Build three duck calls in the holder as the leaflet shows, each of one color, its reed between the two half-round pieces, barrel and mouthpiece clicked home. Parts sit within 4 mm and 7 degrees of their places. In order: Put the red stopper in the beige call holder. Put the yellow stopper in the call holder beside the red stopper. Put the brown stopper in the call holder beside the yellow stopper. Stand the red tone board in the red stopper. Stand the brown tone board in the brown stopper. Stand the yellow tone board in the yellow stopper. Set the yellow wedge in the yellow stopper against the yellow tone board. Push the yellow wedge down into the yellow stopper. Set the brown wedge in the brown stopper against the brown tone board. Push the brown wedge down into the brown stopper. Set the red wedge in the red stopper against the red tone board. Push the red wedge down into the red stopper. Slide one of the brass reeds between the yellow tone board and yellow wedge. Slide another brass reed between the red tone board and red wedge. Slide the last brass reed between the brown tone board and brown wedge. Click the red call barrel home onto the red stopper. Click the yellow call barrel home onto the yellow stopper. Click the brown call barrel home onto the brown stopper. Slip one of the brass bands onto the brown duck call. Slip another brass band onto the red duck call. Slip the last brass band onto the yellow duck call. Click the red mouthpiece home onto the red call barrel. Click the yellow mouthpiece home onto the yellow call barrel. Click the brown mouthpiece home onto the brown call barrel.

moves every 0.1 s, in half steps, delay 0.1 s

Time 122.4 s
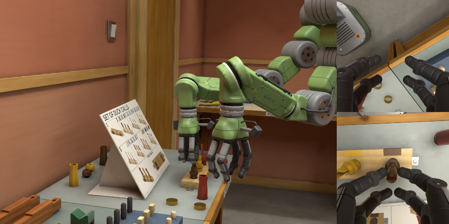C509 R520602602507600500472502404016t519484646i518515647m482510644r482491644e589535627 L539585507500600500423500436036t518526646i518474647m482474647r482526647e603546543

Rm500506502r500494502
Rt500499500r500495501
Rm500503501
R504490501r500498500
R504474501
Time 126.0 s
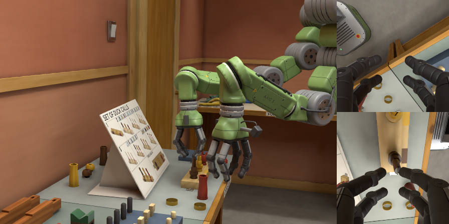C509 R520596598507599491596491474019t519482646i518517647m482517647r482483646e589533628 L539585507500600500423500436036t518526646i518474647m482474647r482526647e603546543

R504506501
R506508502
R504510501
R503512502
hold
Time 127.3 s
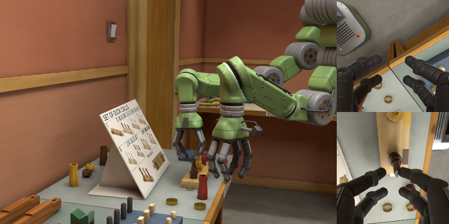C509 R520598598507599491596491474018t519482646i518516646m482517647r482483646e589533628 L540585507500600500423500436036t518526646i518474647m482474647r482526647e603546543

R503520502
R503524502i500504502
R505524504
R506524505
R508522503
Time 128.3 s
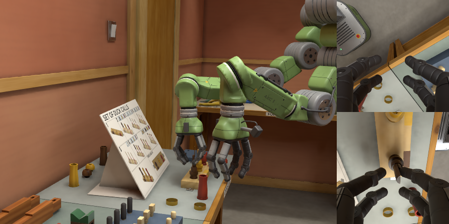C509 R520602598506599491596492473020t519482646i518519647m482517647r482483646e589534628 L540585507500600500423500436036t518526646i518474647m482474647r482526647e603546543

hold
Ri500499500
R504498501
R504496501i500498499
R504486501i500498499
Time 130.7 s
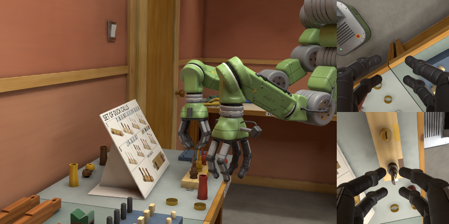C509 R525590609504600492589493455019t519482646i518517647m482517647r482483646e597537634 L539585507500600500423500436036t518526646i518474647m482474647r482526647e603546543

R531504610507564500500
R524500609504568501500
R516498611504570501500
R512500613506570502500
R512506613506568502500
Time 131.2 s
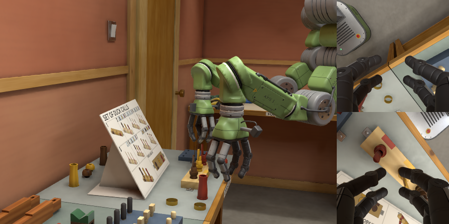C509 R532590637499600495550496413019t519482646i518517647m482517647r482483646e608542643 L539585507500600500423500436036t518526646i518474647m482474647r482526647e603546543

R513514611503566502500
R515524608503562502500
R517534602503558502500
R519548593503550502500
R518556580502542501500
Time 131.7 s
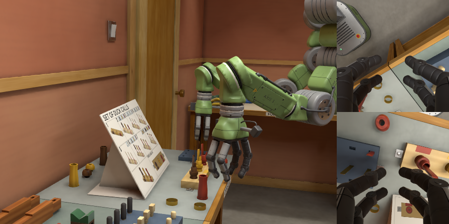C509 R535595666496600499493499400019t519482646i518517647m482517647r482483646e612546650 L539585507500600500423500436036t518526646i518474647m482474647r482526647e603546543

R511554553502526501500
R508546526
R504528508
hold
hold
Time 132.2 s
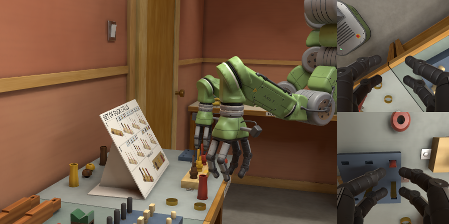C509 R537608678495600501473500404019t519482646i518517647m482517647r482483646e614548653 L539585507500600500423500436036t518526646i518474647m482474647r482526647e603546543

R503498500
R503500500
R502514501
R500530500
R502534501
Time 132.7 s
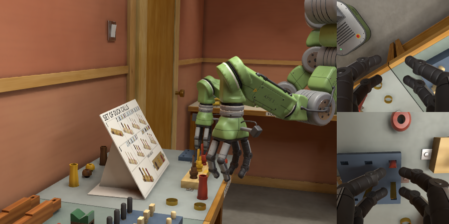C509 R537609678495600501473500404019t519482646i518517647m482517647r482483646e614548653 L540585507500600500423500436036t518526646i518474647m482474647r482526647e603546543

R503526500
R503514500
hold
hold
hold
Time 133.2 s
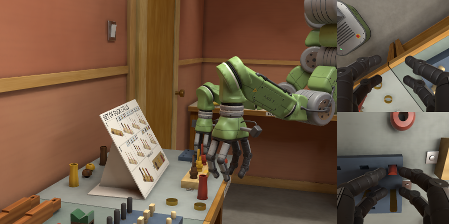C509 R537615678495600501473500404019t519482646i518517647m482517647r482483646e614549653 L539585507500600500423500436036t518526646i518474647m482474647r482526647e603546543

hold
R500498500
hold
hold
R502498501
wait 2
Rt500503500i500497500m500497500r500502500
Rt500505500i500495500m500495500r500504500
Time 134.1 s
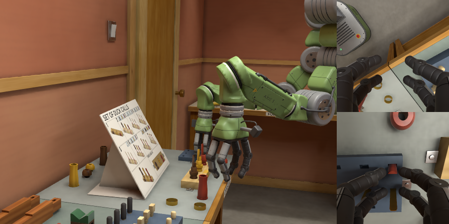C509 R537615678495600501473500404019t519483646i518517647m482517647r482483646e613549653 L539585507500600500423500436036t518526646i518474647m482474647r482526647e603546543

Ri500495500m500495500
Rt500504500i500496500r500504500
Rt500502499i500495498m500496498r500503499
Rt500505497i500491496m500493496r500506497
Rm500494497
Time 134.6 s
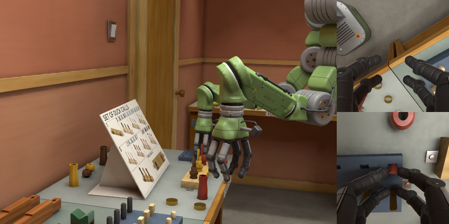C509 R537615678495600501473500404012t519486647i518514647m482511646r482488646e613549653 L539585507500600500423500436036t518526646i518474647m482474647r482526647e603546543

Rt500507498i500491497m500494499r500505499
Rm500497500r500503500
R503490500
R503482500499500502500
R502478501
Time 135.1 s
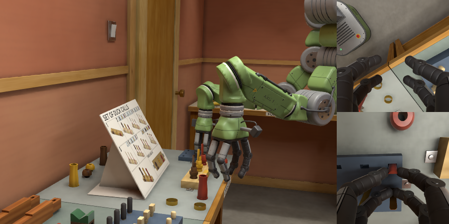C509 R537614678495600501473500404011t519487647i518513647m482506644r482492645e614549653 L539585507500600500423500436036t518526646i518474647m482474647r482526647e603546543

R503476500
R509470487501500498500
R514462468
R510450443504500498500
R498440422505502496500
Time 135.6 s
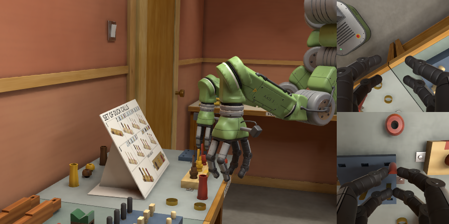C509 R538606674495600502473500404011t519487647i518513647m482506644r482492645e615549652 L539585507500600500423500436036t518526646i518474647m482474647r482526647e603546543

R487440409504502501500
R480448409502500507500
R484470427500500507500
R491490449
R497498473
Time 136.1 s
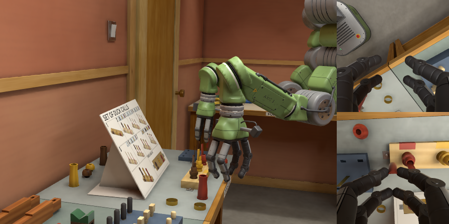C509 R535594652492600505472503404011t519487647i518513647m482506644r482492645e616547646 L539585507500600500423500436036t518526646i518474647m482474647r482526647e603546543

R501500491
hold
hold
R499502492498502499500
R493506482498502496500
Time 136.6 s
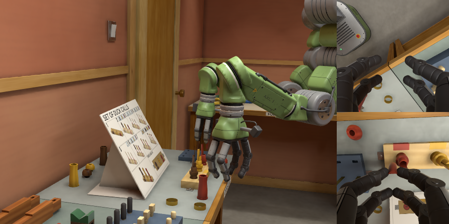C509 R535594650492600505472502404011t519487647i518513647m482506644r482492645e615547645 L539585507500600500423500436036t518526646i518474647m482474647r482526647e603546543

R488510479500502497500
R489510482
R491512489498500499500
R494510495500500497500
R497508500
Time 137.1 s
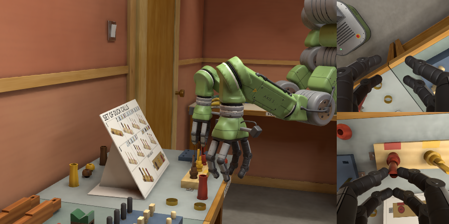C509 R531597646495600504471502404011t519487647i518513647m482506644r482492645e611547644 L539585507500600500423500436036t518526646i518474647m482474647r482526647e603546543

hold
hold
hold
R502502501500508497500
R502504501501514496500
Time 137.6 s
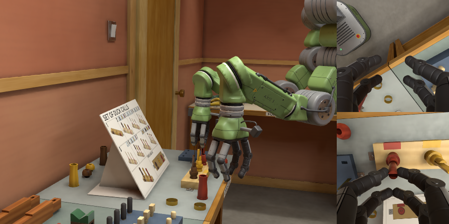C509 R531598646496600504470503405011t519487647i518513647m482506644r482492645e610547644 L539585507500600500423500436036t518526646i518474647m482474647r482526647e603546543

R502508501500512497500
R502512501
R500510503499500494500
R498504503497500490500
R500504503496500492500
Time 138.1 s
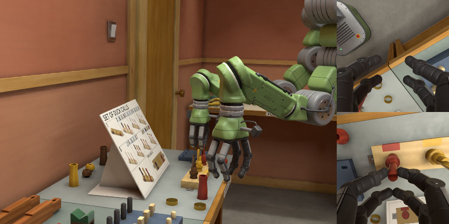C509 R531600646500600504464504407010t519487647i518513647m482506644r482492645e608546644 L540585507500600500423500436036t518526646i518474647m482474647r482526647e603546543

R500502503
hold
hold
Rt500505498i500493498
Rt500502500i500498500m500499500r500501500
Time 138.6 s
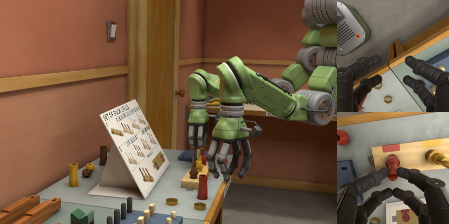C509 R531600646503600502464503407010t519487647i518513647m482506644r482492645e606545645 L539585507500600500423500436036t518526646i518474647m482474647r482526647e603546543

Rt500499500i500501500m500501500r500499500
Rt500498500i500501500m500502500r500498500
Rt500498500i500502500m500502500r500498500
Rt500497500i500502500m500503500r500497500
Rt500497500i500503500m500504500r500496500
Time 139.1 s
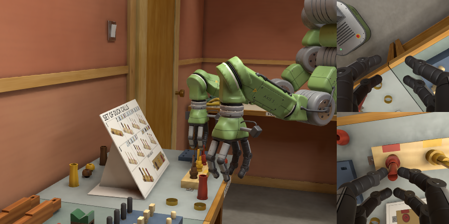C509 R530601646503600502464503407015t519485647i518515647m482508645r482490645e606545645 L539585507500600500423500436036t518526646i518474647m482474647r482526647e603546543

Rm500506501r500495501
Rm500506501r500495501
Rm500505502
R502498501m500504501r500497501
R503488500500498500500
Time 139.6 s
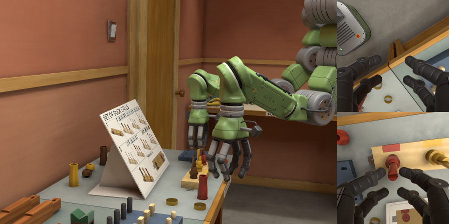C509 R531600646503600502464503407020t519482647i518518647m482515646r482485646e606545645 L539585507500600500423500436036t518526646i518474647m482474647r482526647e603546543

R503478500500494503500
R501476498498480506500
R498482499497466508500
R494484498497460510500
R495486496497458510500r500499500
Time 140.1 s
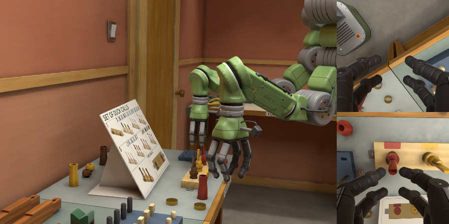C509 R530596645499600501477501403020t519482647i518518647m482517646r482483646e607545645 L539585507500600500423500436036t518526646i518474647m482474647r482526647e603546543

R499488494495454506500
R502492494497450500500
R502496494498446499500
R502496494498444499500
R505496494497442498500
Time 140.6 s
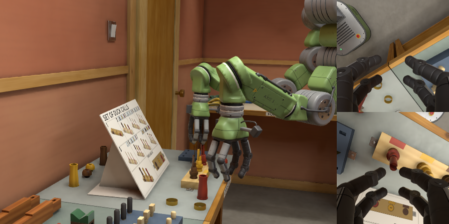C509 R529594644495600497526498403020t519482647i518518647m482517646r482483646e608544645 L539585507500600500423500436036t518526646i518474647m482474647r482526647e603546543

R508498493497442498500
R506498495497444498500
R506500495497444498500
R504498495496444499500
R504498495496442499500
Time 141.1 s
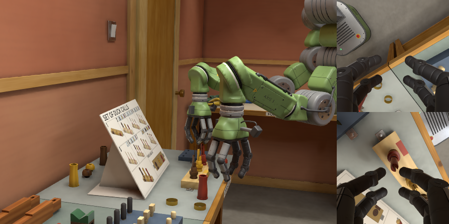C509 R530594642501600493570495429020t519482647i518518647m482517646r482483646e606542645 L539585507500600500423500436036t518526646i518474647m482474647r482526647e603546543

R505498496496444499500
R502500497496446499500
R504500498496454499500
R503498500497466500500
R504500501498482499500
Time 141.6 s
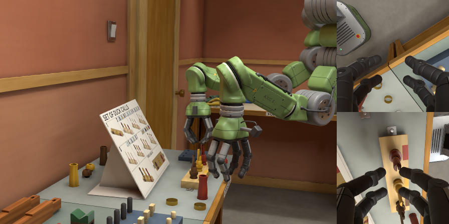C509 R530594641505599490595492469020t519482647i518518647m482517646r482482646e604540645 L539585507500600500423500436036t518526646i518474647m482474647r482526647e603546543

R503500500
hold
hold
R502504501
R504508501502500501500
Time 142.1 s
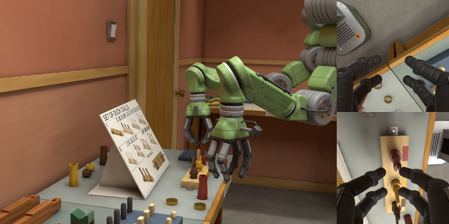C509 R531594640507599490596491474020t519482647i518518647m482517646r482482646e603539645 L539585507500600500423500436036t518526646i518474647m482474647r482526647e603546543

R504510501
R503510502
R502508504
R503506502
R506508502i500499500
